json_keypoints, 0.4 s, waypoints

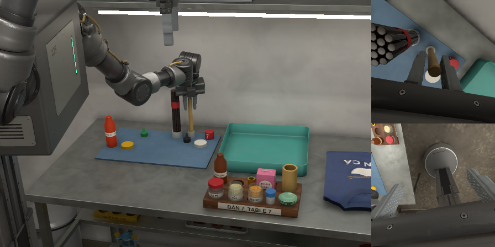R 385 33 656, 0 0 -100, 0 -100 0, 110. L 352 790 144, -5 25 -97, 98 21 0, 25. Base. Camera 531 -1203 1004, -9 90 -42, 100 8 -5
{"right": {"points": [385.3, 33.1, 776.5, 385.3, 98.0, 656.4, 385.2, -32.0, 656.6]}, "left": {"points": [358.6, 759.5, 259.5, 374.3, 794.7, 143.6, 330.0, 785.2, 143.6]}, "base": [0.0, 0.0, 0.000]}

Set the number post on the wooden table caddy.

{"right": {"points": [385.6, 32.5, 776.6, 385.6, 97.4, 656.5, 385.5, -32.6, 656.6]}, "left": {"points": [358.6, 759.4, 259.7, 368.1, 793.4, 143.9, 336.5, 786.6, 143.8]}, "base": [-0.2, 0.0, 0.000]}
